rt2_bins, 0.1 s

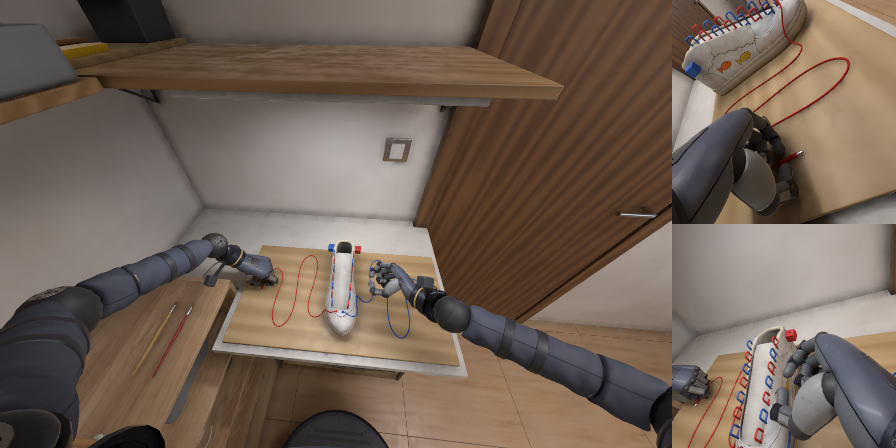R 475 -57 1002, 7 86 -50, 100 -9 -2, 5, tips 17 32 106, 18 61 108, 6 44 74, -10 40 66, -21 39 60. L 512 284 868, 0 0 -100, -8 100 0, 5, tips 18 -32 106, 18 -61 108, 6 -43 75, -10 -41 66, -21 -39 60. Base. Camera 131 6 1558, 71 6 -70, 8 -100 0

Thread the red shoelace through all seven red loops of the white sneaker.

0 128 128 128 128 128 128 241 128 128 128 128 128 128 128 128 128 128 128 128 128 128 128 128 128 128 128 128 128 255 128 126 128 128 130 128 128 128 128 128 128 128 128 128 128 128 128 128
